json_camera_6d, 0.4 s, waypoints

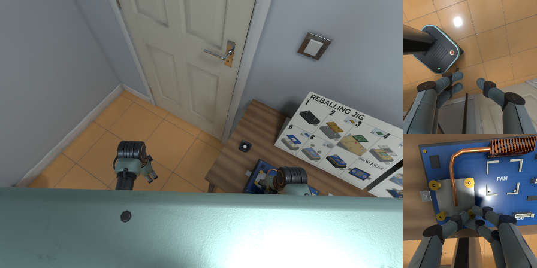R 283 239 801, 0 43 90, 84 49 -23, 0, tips 0 -10 145, 12 12 146, -12 -3 142. L -224 164 798, -3 46 89, -62 -70 35, 24, tips 0 21 145, 12 -20 147, -12 -20 146. Base. Camera 872, 0 -44 -90
{"right": {"position": [0.283, 0.239, 0.801], "rotation": [0.540, -0.759, 0.365, 0.842, 0.488, -0.232], "gripper": 0.000, "thumb": [0.000, -0.010, 0.145], "index": [0.012, 0.012, 0.146], "middle": [-0.012, -0.003, 0.142]}, "left": {"position": [-0.224, 0.164, 0.798], "rotation": [-0.782, 0.542, -0.308, -0.623, -0.700, 0.348], "gripper": 0.024, "thumb": [0.000, 0.021, 0.145], "index": [0.012, -0.020, 0.147], "middle": [-0.012, -0.020, 0.146]}, "base": [0.000, 0.000, 0.000]}

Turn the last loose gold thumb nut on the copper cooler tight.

{"right": {"position": [0.284, 0.239, 0.802], "rotation": [0.969, -0.222, 0.112, 0.249, 0.872, -0.421], "gripper": 0.000, "thumb": [0.000, 0.004, 0.138], "index": [0.012, -0.001, 0.141], "middle": [-0.012, -0.003, 0.141]}, "left": {"position": [-0.224, 0.164, 0.798], "rotation": [-0.782, 0.542, -0.308, -0.623, -0.701, 0.347], "gripper": 0.024, "thumb": [0.000, 0.021, 0.145], "index": [0.012, -0.020, 0.147], "middle": [-0.012, -0.020, 0.147]}, "base": [0.000, 0.000, 0.000]}
